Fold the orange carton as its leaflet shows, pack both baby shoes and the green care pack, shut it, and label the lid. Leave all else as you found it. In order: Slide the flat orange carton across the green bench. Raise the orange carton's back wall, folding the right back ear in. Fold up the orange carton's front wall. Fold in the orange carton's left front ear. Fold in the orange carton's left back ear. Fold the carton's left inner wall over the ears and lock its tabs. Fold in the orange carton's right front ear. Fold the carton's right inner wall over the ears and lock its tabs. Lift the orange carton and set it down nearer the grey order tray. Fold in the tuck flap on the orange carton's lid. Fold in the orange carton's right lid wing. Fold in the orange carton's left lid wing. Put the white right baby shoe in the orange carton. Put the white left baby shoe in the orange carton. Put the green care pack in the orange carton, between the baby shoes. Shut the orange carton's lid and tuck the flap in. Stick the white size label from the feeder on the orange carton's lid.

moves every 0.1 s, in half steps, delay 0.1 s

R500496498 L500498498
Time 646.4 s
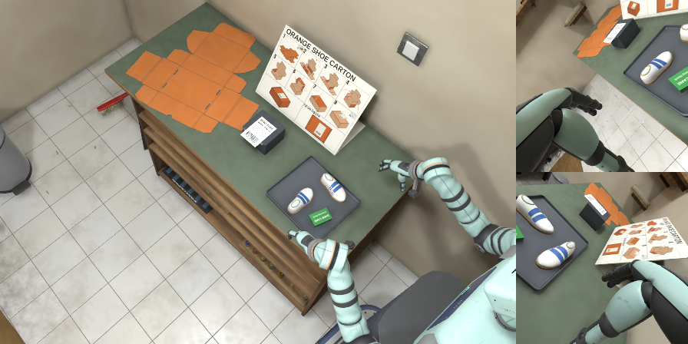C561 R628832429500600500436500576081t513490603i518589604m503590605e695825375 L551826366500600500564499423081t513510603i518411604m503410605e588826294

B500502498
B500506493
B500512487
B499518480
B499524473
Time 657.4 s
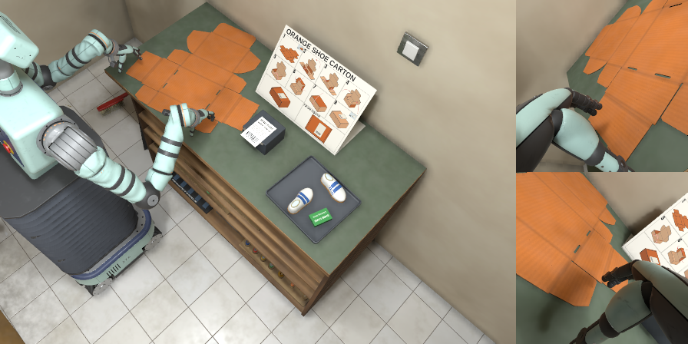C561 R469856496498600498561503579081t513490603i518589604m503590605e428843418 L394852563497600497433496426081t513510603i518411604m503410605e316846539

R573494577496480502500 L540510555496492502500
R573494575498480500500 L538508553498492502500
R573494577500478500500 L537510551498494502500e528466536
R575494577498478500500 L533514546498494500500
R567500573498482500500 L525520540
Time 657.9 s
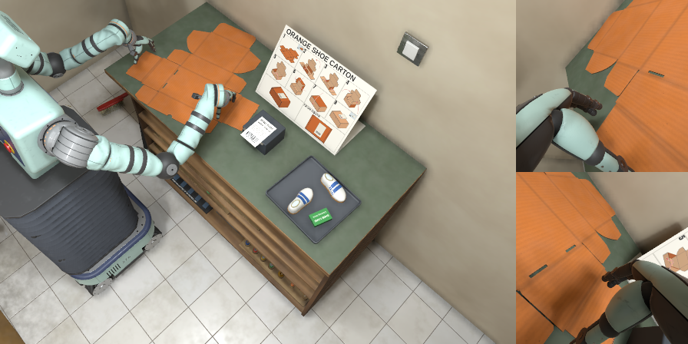C561 R488856515496600494546507589081t513490603i518589604m503590605e440831436 L404855576494600494438492422081t513510603i518411604m503410605e324839546

R556506562500486500500 L516524529500498500500
R539516547500490498500 L509524521
R526526534 L507522515
R514528523 L503518510
R507522513 L502512506
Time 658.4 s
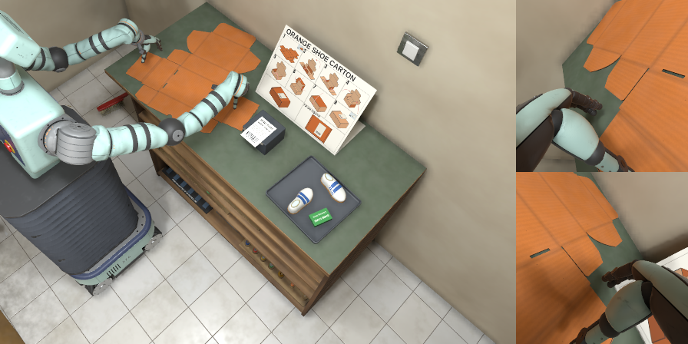C561 R501862530496600492537509593081t513490603i518589604m503590605e444811459 L408863583494600493439491421081t513510603i518411604m503410605e326835549

R500512504 L500506502
hold
R496496498
hold
hold
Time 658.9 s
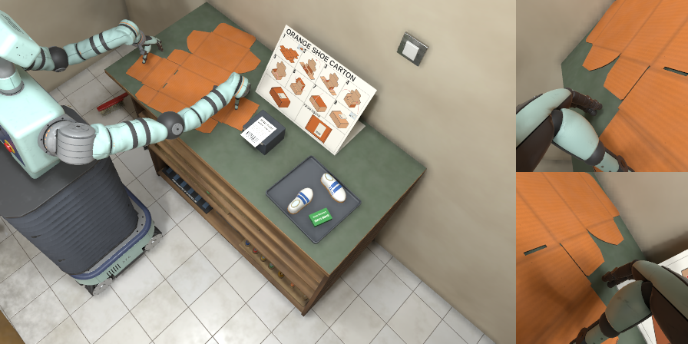C561 R501864531497600492537509593081t513490603i518589604m503590605e444810461 L408864583494600493439491421081t513510603i518411604m503410605e326835549

hold
hold
R494494496 L498496498
R492492495 L498494498
hold
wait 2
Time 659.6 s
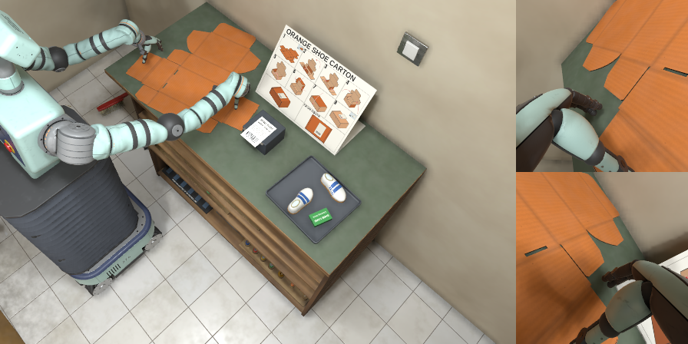C561 R501863530497600492537509593081t513490603i518589604m503590605e444811460 L408864583494600493439491421081t513510603i518411604m503410605e326835549

R496498498 L496500498
R496504498 L496504498
R496506498 L498508500
R496506498 L498508500
R494506496 L498508498
R494506496 L498508498
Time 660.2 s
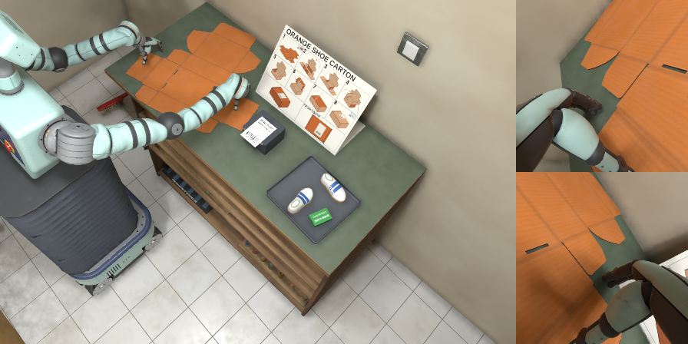C561 R501866531497600492537509593081t513490603i518589604m503590605e443810461 L408866583494600493439491421081t513510603i518411604m503410605e325836549

R496506498 L498508500
R496506498 L498508500
R496506498 L498508500
R496496498 L498498500
L498496500
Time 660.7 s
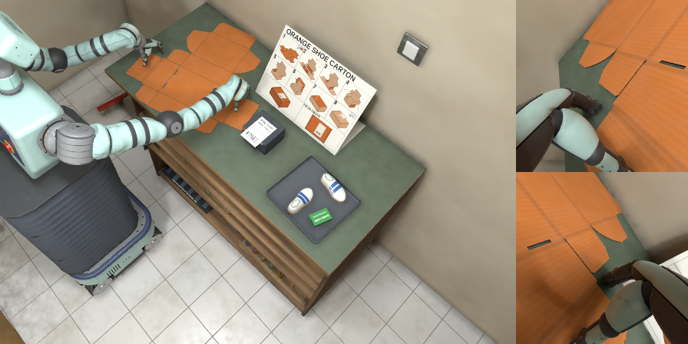C561 R501868530497600493537508593081t513490603i518589604m503590605e443809462 L408868583495600494439492421081t513510603i518411604m504410605e325836549

R496496498
hold
hold
hold
R493500489500498500500 L495500492
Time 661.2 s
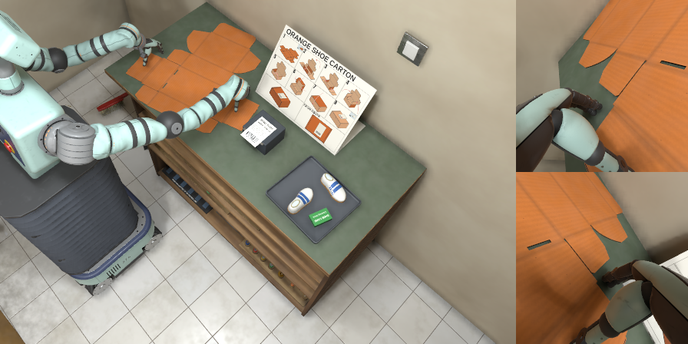C561 R501868531497600492537508593081t513490603i518589604m503590605e443810462 L408868583495600493439491421081t513510603i518411604m503410605e325836549

R487502481 L491504483
R474502470498502500500 L481504479498502500500
R463502461498504502500 L472502476498504500500m500504501
R451502456500506502500m500496501 L467502480498508500500m500506502
R445502454498508502500 L463502483498510502500m500506502
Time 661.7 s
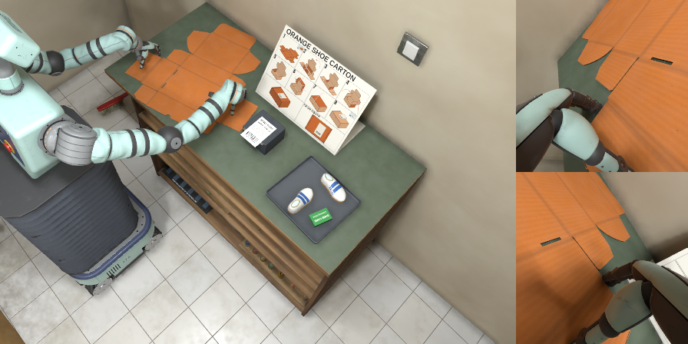C561 R496868525497600492538508592081t513490603i518590604m503592605e442821452 L405868579495600494438492422081t513510603i518411604m503406604e321839547

R439502452498510502500 L459502485498510502500m500507502
R433502449498510502500m501496501 L455502485498510502500m500508502
R430502447498510502500i500498501 L453502483498510502500m500508502
R428502447498510504500 L453502481498510502500
R428502447498510504500 L453504481498512502500m499507501
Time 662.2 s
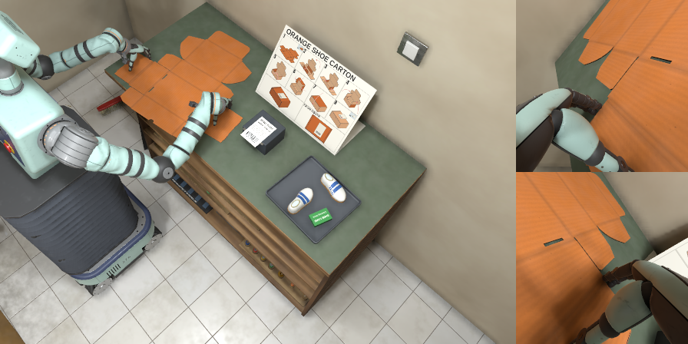C561 R478868511498600494547507588081t513490603i517589604m504590605e433839429 L393868574495600495430493429081t513510603i518410604m504410605e308844545

R431502449496510504500 L455504481498512504500
R435502453496510504500 L459504483498510504500
R441502460498510502500i501499500 L463504483498508502500
R452502467498508502500 L469504486496506502500
R462502473m500497501 L477502490496506504500i500501500m500505501
